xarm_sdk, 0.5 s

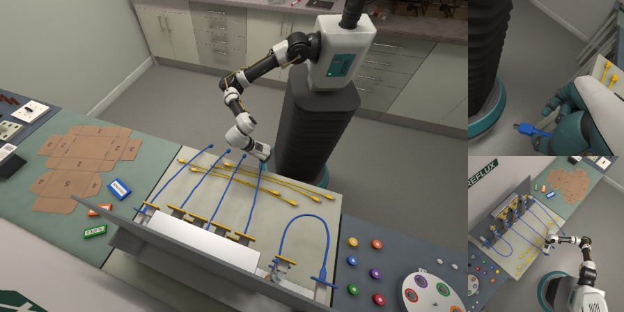R 334 -320 845, -17 8 -98, 15 99 5, 15, tips 15 26 124, 15 68 125, 7 43 74, -10 40 66, -22 39 59. Base. Camera 914 -404 1679, -57 -5 -82, -3 100 -4
arm.set_servo_cartesian([334.2, -319.7, 845.1, 177.2, -10.6, 171.7])
arm.set_gripper_position(135)
arm.move_thumb(14.8, 25.5, 124.4)
arm.move_index(15.4, 68.4, 125.4)
arm.move_middle(6.5, 43.2, 74.3)
arm.move_ring(-9.8, 40.0, 65.9)
arm.move_little(-21.5, 38.8, 59.2)
base.move(0.0, 0.0, 0.0)

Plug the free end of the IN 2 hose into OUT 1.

arm.set_servo_cartesian([326.1, -315.2, 801.9, 171.6, -10.0, 175.6])
arm.set_gripper_position(137)
arm.move_index(14.9, 68.4, 125.2)
arm.move_middle(6.5, 43.2, 74.4)
arm.move_ring(-9.8, 39.9, 65.7)
arm.move_little(-21.2, 38.6, 59.1)
base.move(0.1, 0.2, 0.0)
